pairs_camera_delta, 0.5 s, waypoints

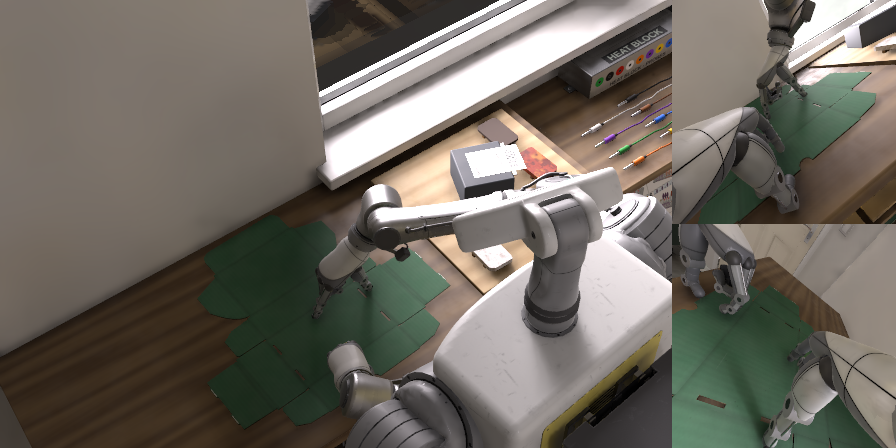R 15 156 1974, 8 64 76, -89 39 -24, 75, tips 9 -10 133, 16 114 133, 6 47 81, -10 43 71. L 45 291 1860, 13 45 88, 42 78 -46, 23, tips 15 -21 122, 18 -74 124, 7 -47 80, -11 -43 72. Base. Camera 2383, -8 -65 -75

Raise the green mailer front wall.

R: position x=+6 y=+16 z=+15 rotation rx=-1.1 ry=+0.0 rz=-0.6 grip=-15 thumb thumb_x=+3 thumb_y=+20 thumb_z=+4 index index_x=+4 index_y=-16 index_z=+4 middle middle_x=+0 middle_y=+0 middle_z=+0 ring ring_x=+0 ring_y=+0 ring_z=+0 | L: position x=-7 y=-9 z=-3 rotation rx=+0.3 ry=-0.1 rz=+0.5 grip=-16 thumb thumb_x=+3 thumb_y=-17 thumb_z=-2 index index_x=-1 index_y=+0 index_z=+0 middle middle_x=-1 middle_y=+0 middle_z=+0 ring ring_x=-1 ring_y=+0 ring_z=+0 | base forward=+0 left=+0 turn_left=+0.0
